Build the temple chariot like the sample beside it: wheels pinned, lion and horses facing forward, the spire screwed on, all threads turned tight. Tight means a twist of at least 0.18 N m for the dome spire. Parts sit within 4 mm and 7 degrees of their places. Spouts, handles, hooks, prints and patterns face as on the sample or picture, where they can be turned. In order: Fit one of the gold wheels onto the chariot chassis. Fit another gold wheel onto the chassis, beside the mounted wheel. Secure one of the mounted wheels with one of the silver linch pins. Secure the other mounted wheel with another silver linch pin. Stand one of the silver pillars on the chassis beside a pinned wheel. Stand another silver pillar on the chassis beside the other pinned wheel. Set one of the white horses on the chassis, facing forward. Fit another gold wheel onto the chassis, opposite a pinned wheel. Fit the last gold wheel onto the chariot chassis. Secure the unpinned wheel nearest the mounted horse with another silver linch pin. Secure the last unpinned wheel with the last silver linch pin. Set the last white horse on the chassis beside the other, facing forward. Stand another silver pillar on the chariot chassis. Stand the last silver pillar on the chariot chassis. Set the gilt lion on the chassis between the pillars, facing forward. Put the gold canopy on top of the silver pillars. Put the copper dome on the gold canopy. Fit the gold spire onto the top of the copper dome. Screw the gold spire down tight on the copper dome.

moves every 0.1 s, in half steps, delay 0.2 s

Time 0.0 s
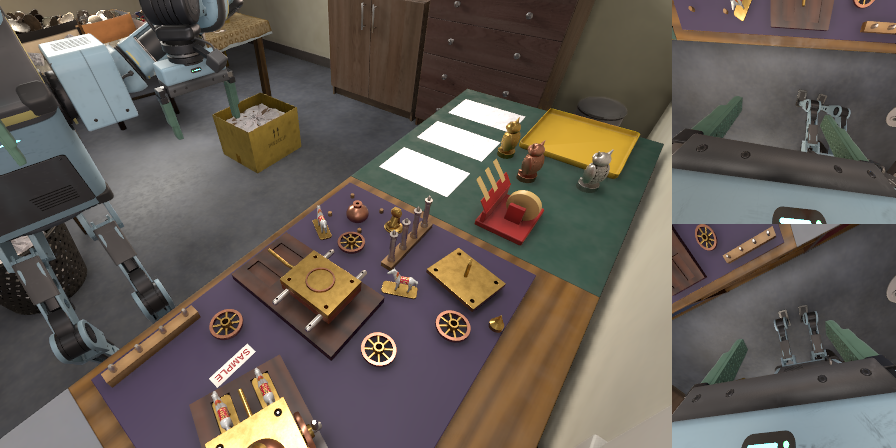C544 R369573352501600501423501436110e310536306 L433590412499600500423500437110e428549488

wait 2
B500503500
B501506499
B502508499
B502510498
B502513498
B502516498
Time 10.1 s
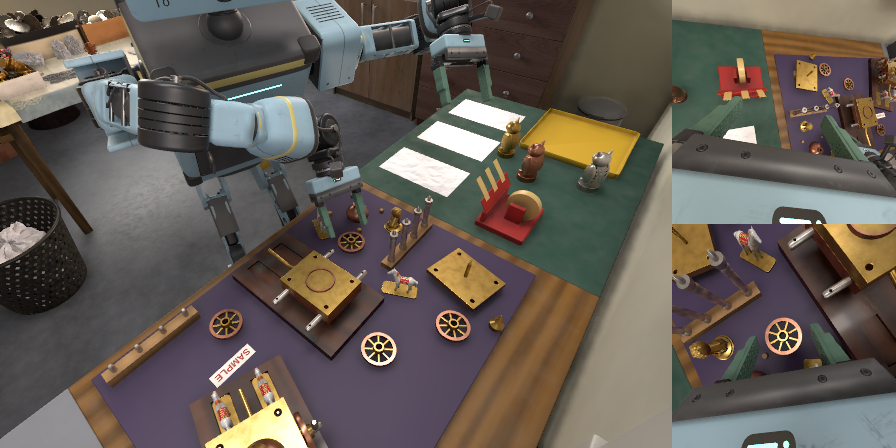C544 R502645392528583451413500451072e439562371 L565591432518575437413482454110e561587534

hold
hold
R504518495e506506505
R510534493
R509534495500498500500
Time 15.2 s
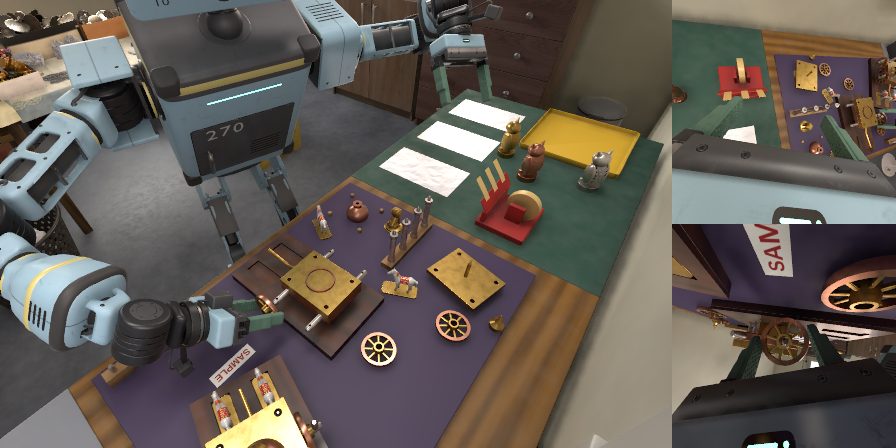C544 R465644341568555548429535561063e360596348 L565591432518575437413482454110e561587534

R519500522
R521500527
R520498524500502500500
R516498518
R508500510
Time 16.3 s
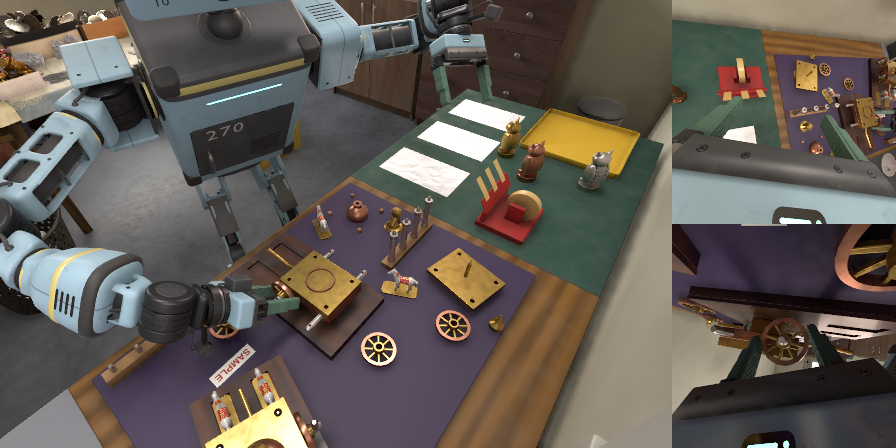C544 R471644349569555548429535561063e362597347 L565591432518575437413482454110e561587534

hold
R496498498
R488484492
R476472485502498501500
R455476477507494508500e485480500
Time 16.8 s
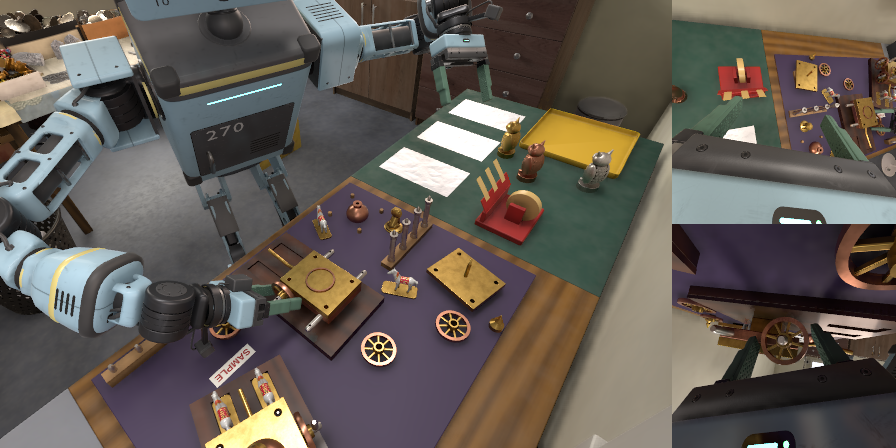C544 R471644349569555548429535561072e362597347 L565591432518575437413482454110e561587534

R437490474515490516500e489482500
R428502476517486521500e496488498
R425514477518484524500
R427520478516486523500
R429522481514488522500
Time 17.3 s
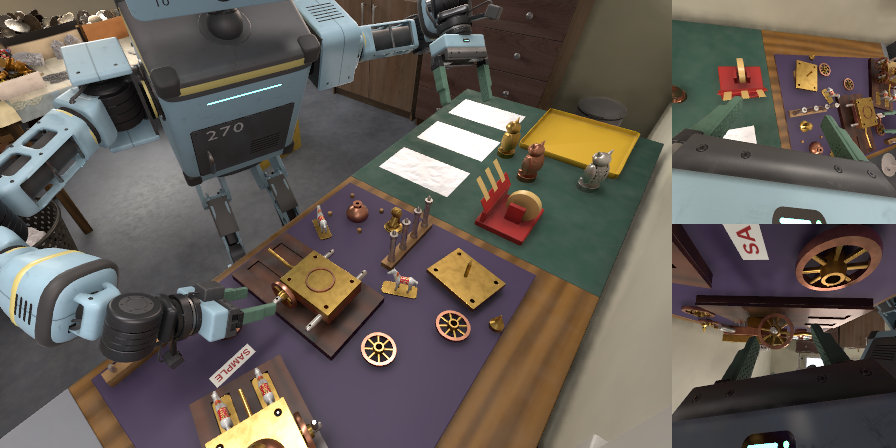C544 R458640343560557557422523559072e359593347 L565591432518575437413482454110e561587534

R448526489512490517500
R469526497508492512500
R487518500
R496506500501498503500
hold
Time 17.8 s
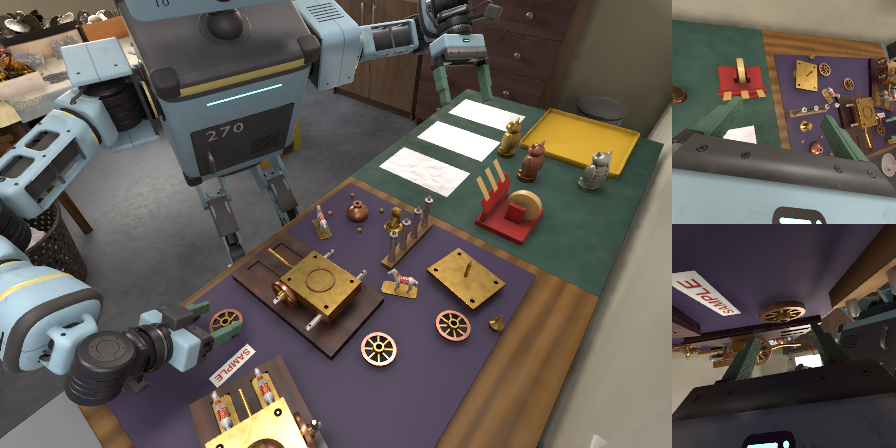C544 R442646339543558569415502552072e360594347 L565591432518575437413482454110e561587534

hold
R505516504500496500500
R508532510500492500500
R508534510500494500500
R506524507e509504500
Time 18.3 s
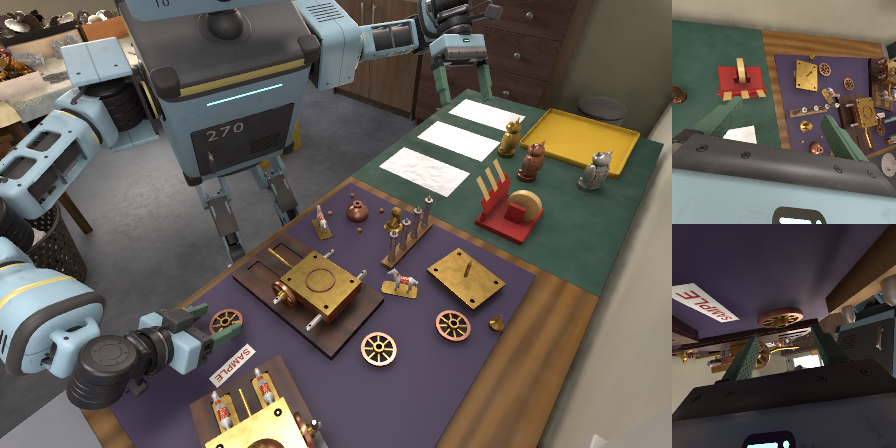C544 R442648340541558570414501550072e362595347 L565591432518575437413482454110e561587534

R501512503
hold
hold
R499500502500500500460
R499500502500500500460
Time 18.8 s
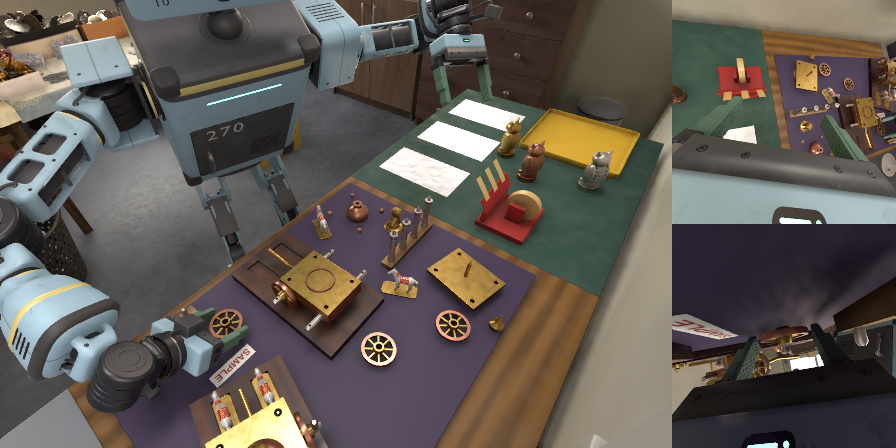C544 R443653341540558571412501548072e364597347 L565591432518575437413482454110e561587534

R500500500500500500460
R500500500500500500490
R500498500500500500490
R500486500500500500490
R501474498499498497500
R501470498492492490500
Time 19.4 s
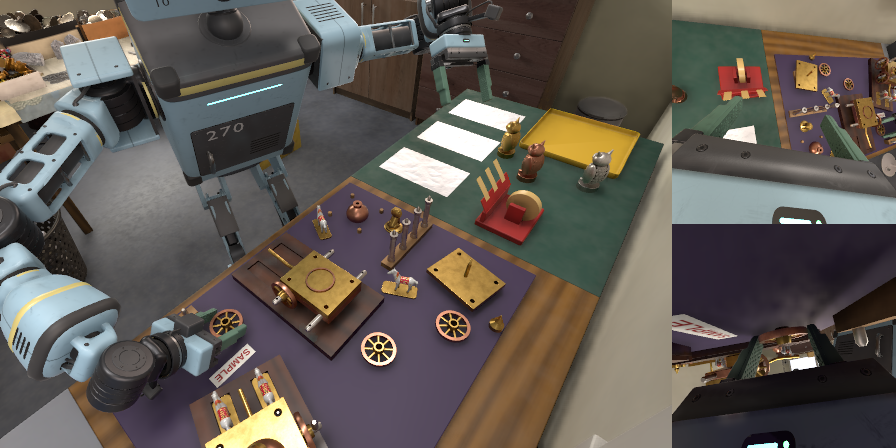C544 R443653341539558572412501548063e364597347 L565591432518575437413482454110e561587534

R503472497485484480500
R506472496481478474500
R509474495481478474500
R511476494480478476500
R512476492481478474500
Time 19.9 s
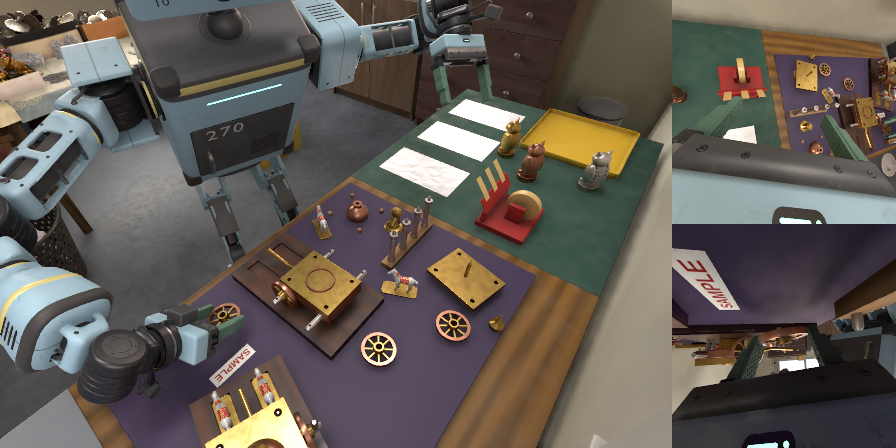C544 R444646341540560570409517537063e362594347 L565591432518575437413482454110e561587534

R512478492481478474500
R514478493482478476500e508488497
R516478494482478476500
R515478491480478476500
R516480490480476476500
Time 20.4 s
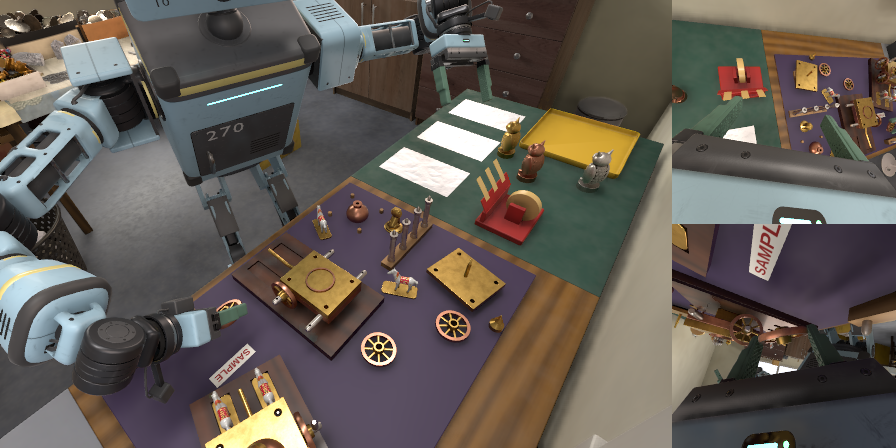C544 R447640339540563567410543513063e364593346 L565591432518575437413482454110e561587534

R516480490479476477500
R517480492481476478500
R517480492482478476500
R518480490482476476500
R518482489479476477500
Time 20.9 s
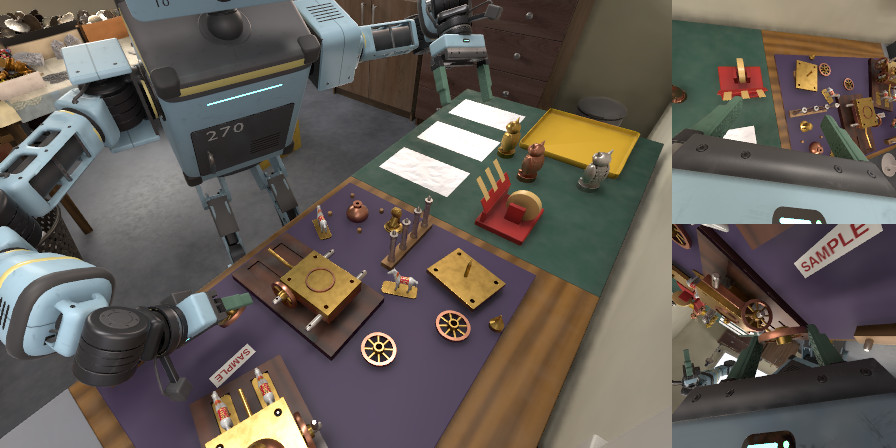C544 R451634337539566564422561484063e367591345 L565591432518575437413482454110e561587534

R520482489479476477500
R520482489481476478500e519490498
R518484489481476478500e522488495
R520484489481474478500
R520488489480474480500
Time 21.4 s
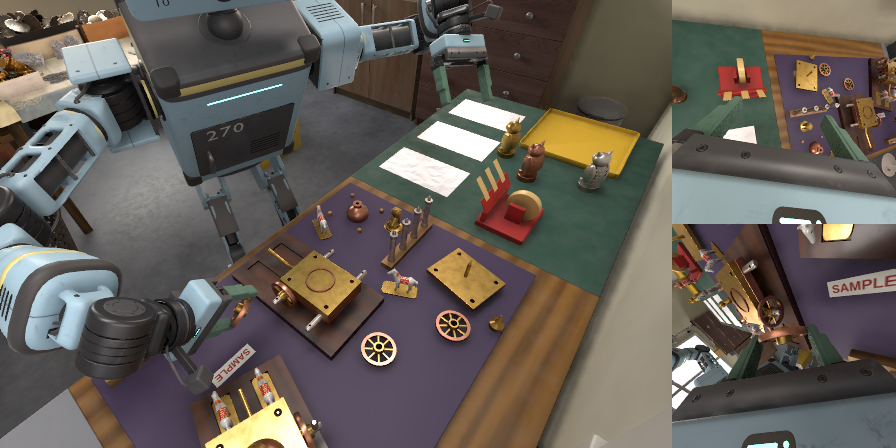C544 R456630334540569560443570457063e372590345 L565591432518575437413482454110e561587534

R522486490480474480500
R523488488481476478500
R523492488481474478500
R524496487480474480500
R525498487480474480500
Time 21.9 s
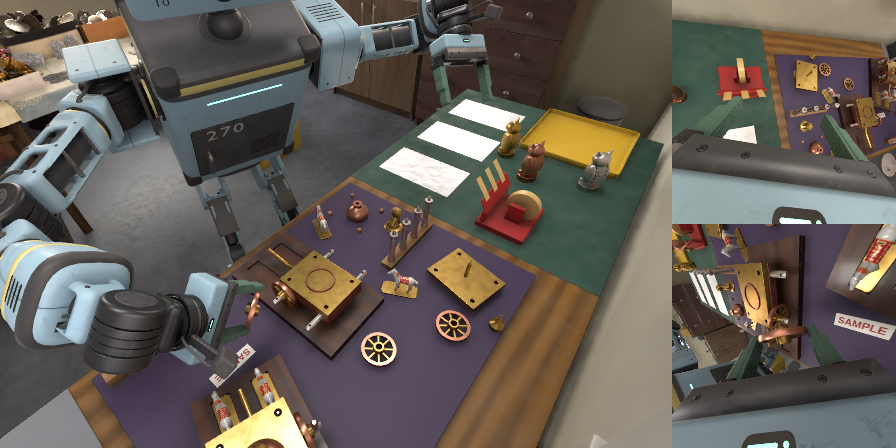C544 R462626331539572557471569433063e378589344 L565591432518575437413482454110e561587534

R525502489480474480500
R525506489480474480500
R524512491480472480500
R522516490481472483500
R520518494481474483500e524500500
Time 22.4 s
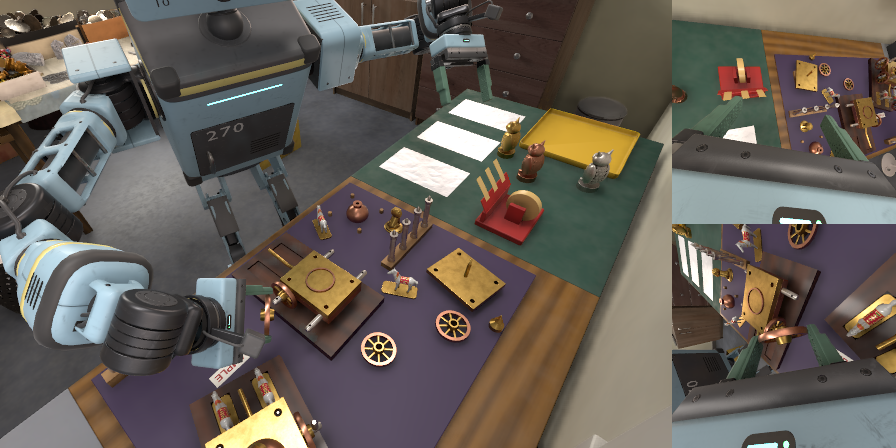C544 R469626328539575553502557418063e386590344 L565591432518575437413482454110e561587534

R518520495480474482500
R515522496480472482500
R513524495481472483500
R512524497481472483500
R512524499481472483500
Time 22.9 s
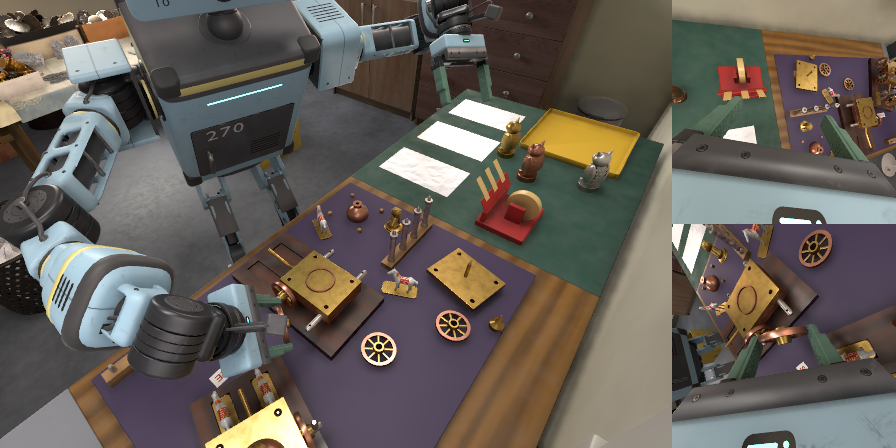C544 R474631326539578549532539414063e391591345 L565591432518575437413482454110e561587534

R510524498481470483500
R509526500481470483500
R510526502481472483500
R509526504481472485500
R508526506484474486500
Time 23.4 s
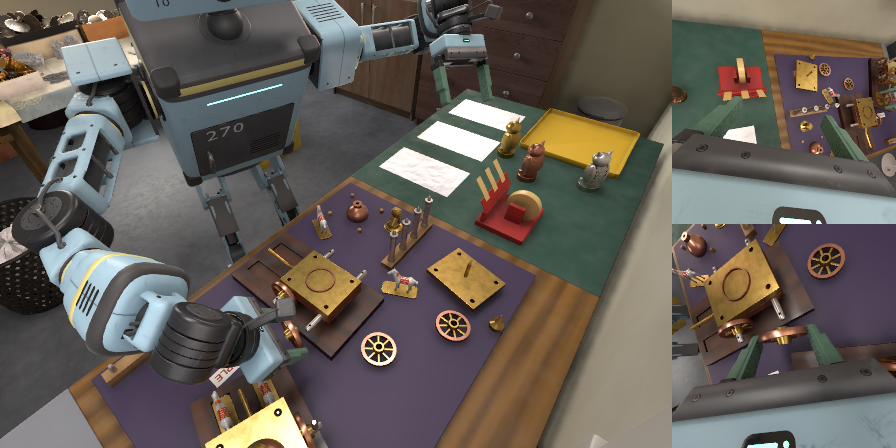C544 R477638325538580546560516422063e394595346 L565591432518575437413482454110e561587534

R508522506487478490500
R505514502492488494500
hold
hold
hold
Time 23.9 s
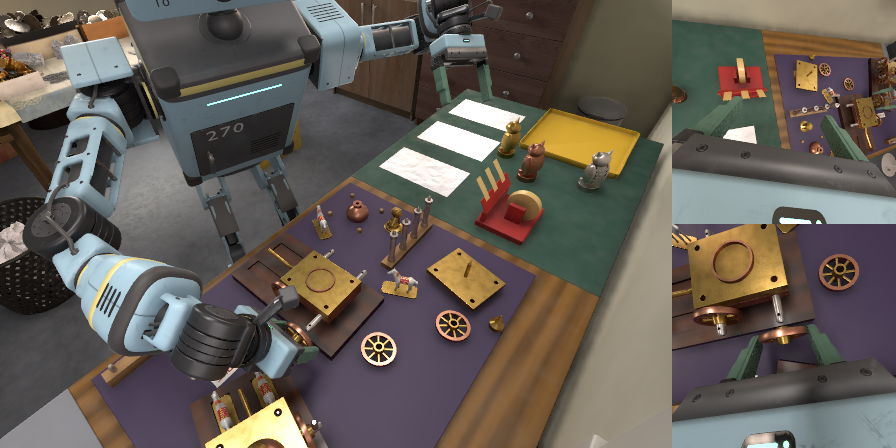C544 R479644326538582543576499435063e395598347 L565591432518575437413482454110e561587534

R505500504e503496499
R507500508e500494500
R508500510
R508498510
R515500516
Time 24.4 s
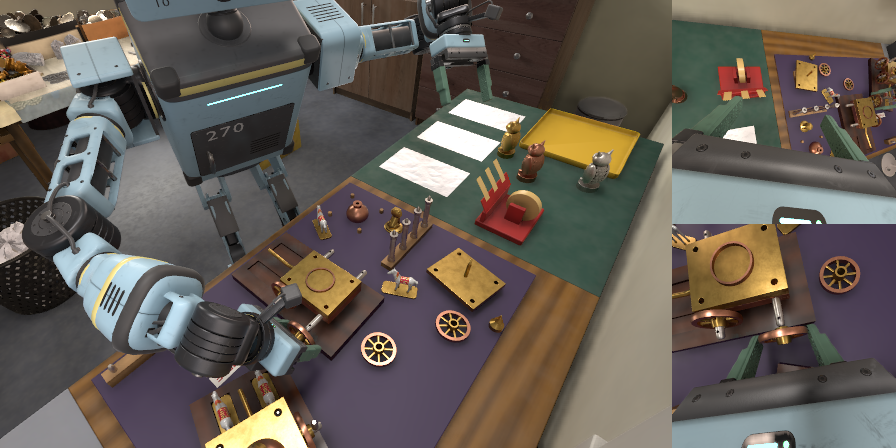C544 R480644327538582543576499435063e395597347 L565591432518575437413482454110e561587534

R519500522
R522500525
R522498525
R516498518
R510500511
